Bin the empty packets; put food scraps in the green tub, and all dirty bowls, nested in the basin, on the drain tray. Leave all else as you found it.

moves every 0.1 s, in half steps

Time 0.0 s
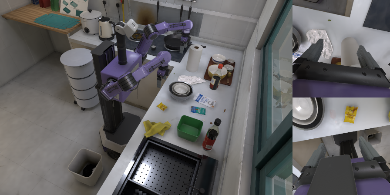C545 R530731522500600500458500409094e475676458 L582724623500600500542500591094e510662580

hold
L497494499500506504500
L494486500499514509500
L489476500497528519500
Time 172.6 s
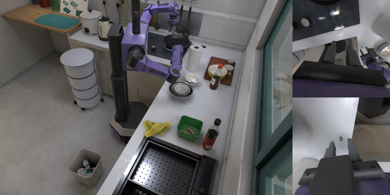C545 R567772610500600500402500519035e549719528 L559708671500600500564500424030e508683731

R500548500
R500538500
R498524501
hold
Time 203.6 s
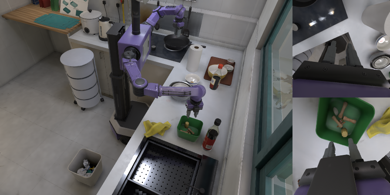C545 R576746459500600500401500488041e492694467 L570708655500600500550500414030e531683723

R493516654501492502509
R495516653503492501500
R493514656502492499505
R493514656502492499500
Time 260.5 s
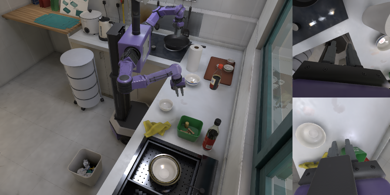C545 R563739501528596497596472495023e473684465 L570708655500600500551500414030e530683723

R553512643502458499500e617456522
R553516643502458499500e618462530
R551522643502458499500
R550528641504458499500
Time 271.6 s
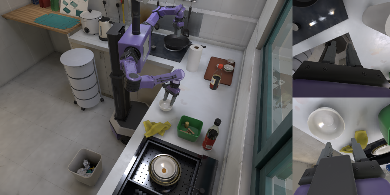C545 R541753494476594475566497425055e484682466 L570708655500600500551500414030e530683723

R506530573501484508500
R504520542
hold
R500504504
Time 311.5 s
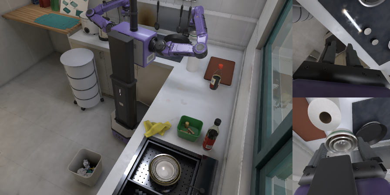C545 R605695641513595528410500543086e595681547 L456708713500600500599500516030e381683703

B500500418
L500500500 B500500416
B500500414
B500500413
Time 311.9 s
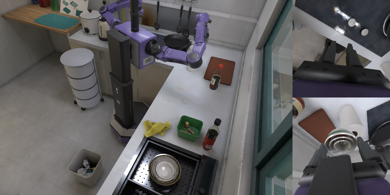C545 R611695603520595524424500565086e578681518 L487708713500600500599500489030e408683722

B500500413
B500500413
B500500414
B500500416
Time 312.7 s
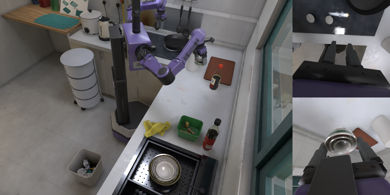C545 R596695537529595512464500593086e527681478 L537708692500600500583500444030e472683737

B500500436
B500500441
B500500446
R501498502 B500500453
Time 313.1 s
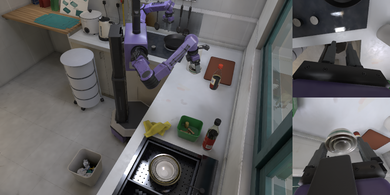C545 R583695516531595506481500598086e504681470 L552708679500600500572500430030e496683734

L499500503 B500500460
B500500468
B500500475
L498500501 B500500482
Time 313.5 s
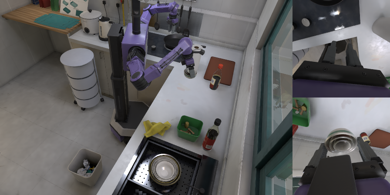C545 R574695505531595503491500600086e491681467 L560708671500600500564500423030e509683731

R501498504 L496500501 B500500490
hold
L499500503
hold
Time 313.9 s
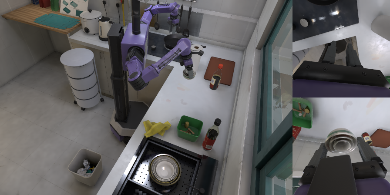C545 R572695504531595503492500600086e489680467 L560708670500600500563500422030e511683730

hold
hold
R497512477500508500500
R496526452500516500500
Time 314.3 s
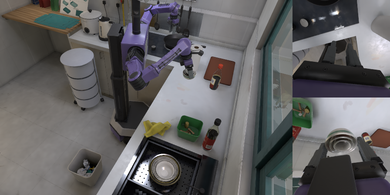C545 R572696503531595502493500600086e489681466 L560708670500600500563500422030e511683730

R493544419500528500500
R491554396500534500500
R487560380500538500500
R485560377500540500500
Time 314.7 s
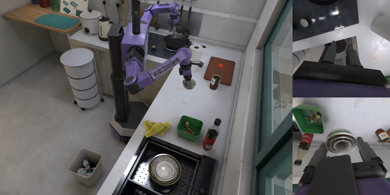C545 R571705486531595497513499599086e481689465 L560708670500600500563500422030e511683730

R483558377498542501500
R481556376498542501500
R479556377498544501500
R478554375500544500500
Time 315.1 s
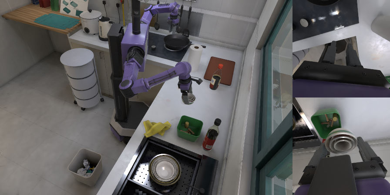C545 R568716463528595489539500592086e474695465 L560708670500600500563500422030e511683730

R476554376500546500500
R474554377498546501500
R472554376497546499500
R472554377497546499500
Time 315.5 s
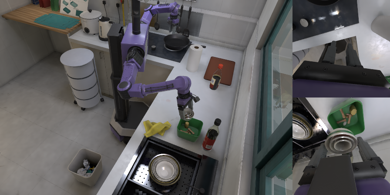C545 R563727440524595481564500577086e471698466 L560708670500600500563500422030e511683730

R469554379499548498500
R467556380500548500500
R463558381498548501500
R462558384498548501500
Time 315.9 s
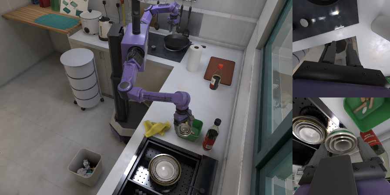C545 R558736421518595476582499558086e472698466 L560708670500600500563500422030e511684730

R456558386497548499500
R452560390497548499500
R444562393498548501500
R438562398498548501500
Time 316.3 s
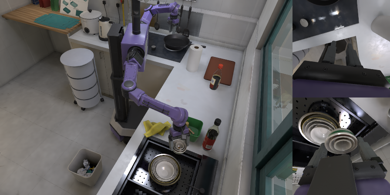C545 R549748400509595471595500530086e477695465 L560708670500600500563500422030e511684730

R428562406500546500500
R422558417497544499500
R428546434497536499500
R443532454497528499500
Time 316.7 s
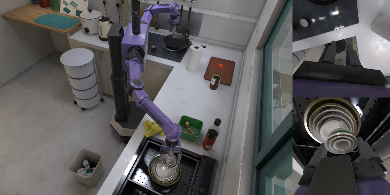C545 R536760383500595470600500502086e486693465 L561708670500600500563500422030e511684730

R467516477
R486506491498508501500
hold
hold
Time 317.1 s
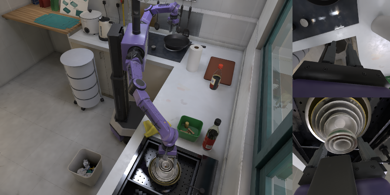C545 R530763379497595469600500492086e488693465 L560708670500600500563500422030e511683730

hold
R501516502
R501534502
R500548500
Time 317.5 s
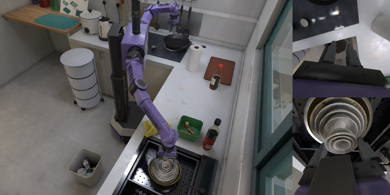C545 R530767379497595469600500492086e489693465 L560708670500600500563500422030e511683730

R502548499
R500540500
R500530500
R500516500
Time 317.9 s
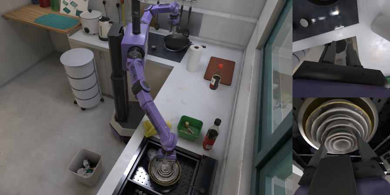C545 R530775379497595469600500492086e494696466 L560708670500600500563500422030e511683730

R500506500500500500510
hold
R498502501
hold
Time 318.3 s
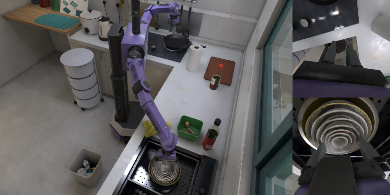C545 R530775379497595469600500492094e494697466 L560708670500600500563500422030e511683730

hold
hold
R500480506
R499456513
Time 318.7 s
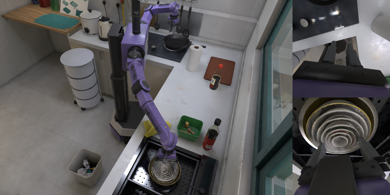C545 R530774379497595469600500492094e493696466 L560708670500600500563500422030e511683730

R496432527502500499500
R490418540
R489410552e394534504
R484406558e406538512
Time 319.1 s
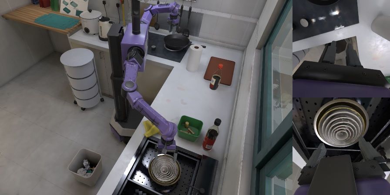C545 R529760386498595470600499492094e476697465 L560708670500600500563500422030e511683730

R479404560
R478402563
R476404564
R477410561
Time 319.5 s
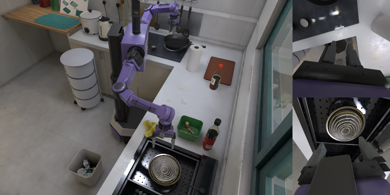C545 R525740398498595469600499492094e463702468 L560708670500600500563500422030e511683730

R482424552501500502500
R488442539
R493468525
hold
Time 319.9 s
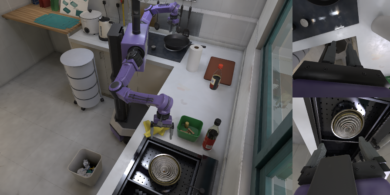C545 R523731405498595469600500492094e458702469 L560708670500600500563500422030e511683730

R499498503
R500500500500500500500
hold
hold
L500500500500500500540
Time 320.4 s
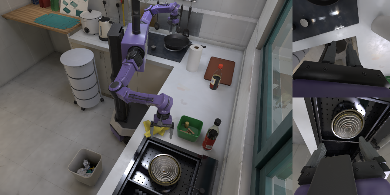C545 R522731405498595469600500492094e458702469 L560708670500600500563500422030e511683730

L500500500500500500540
L500500500500500500540
L500500500500500500526
hold
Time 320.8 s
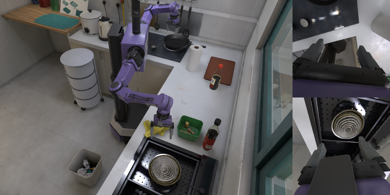C545 R523731405498595469600500492094e458702469 L560708670500600500563500422094e511683730

hold
hold
hold
hold
